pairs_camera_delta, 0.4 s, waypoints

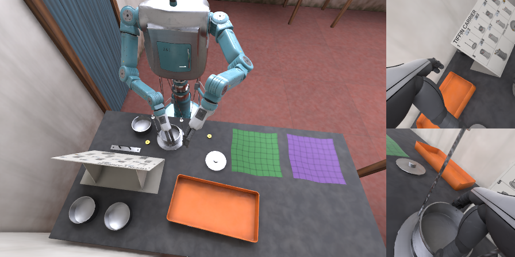R -128 31 1032, 20 57 80, 20 77 -60, 96, tips 16 -25 116, 21 104 125, 4 103 126. L 13 13 767, -2 51 86, 55 -71 44, 96, tips 15 36 106, 21 -130 107, 4 -131 108. Base. Camera 965, 2 -51 -86

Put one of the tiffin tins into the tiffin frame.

R: position x=-1 y=+5 z=+6 rotation rx=-0.7 ry=+0.3 rz=-0.5 thumb thumb_x=-1 thumb_y=+5 thumb_z=+2 index index_x=+0 index_y=-7 index_z=+2 middle middle_x=+0 middle_y=-10 middle_z=+0 | L: position x=+0 y=+0 z=+0 thumb thumb_x=+0 thumb_y=+0 thumb_z=+0 index index_x=+0 index_y=+0 index_z=+1 middle middle_x=+0 middle_y=+0 middle_z=-1 | base forward=+0 left=+0 turn_left=+0.0
